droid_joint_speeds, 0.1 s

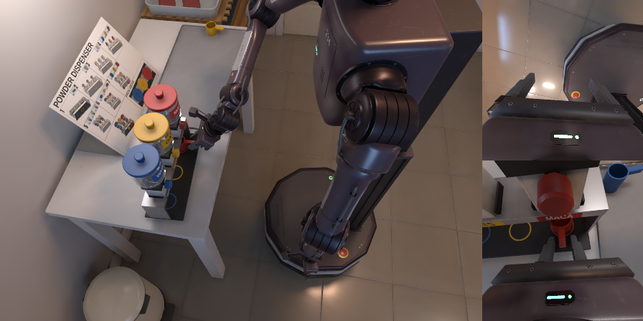R joints 41 31 -90 91 0 -66 -83, 511 -80 799, 65 -10 -75, -15 -99 0, 31. L joints 16 24 -122 42 -2 -13 119, 116 274 472, 0 0 -100, 0 -100 0, 110. Torso joints 808. Base. Camera 294 584 1807, 4 -50 -87, -100 1 -6

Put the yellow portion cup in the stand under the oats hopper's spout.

[0.00, 0.06, -0.01, 0.17, 0.00, -0.11, 0.01, 0.72, 0.00, 0.00, 0.00, 0.00, 0.00, 0.00, 0.00, 0.00, 0.000, 0.000, 0.000, 0.00]
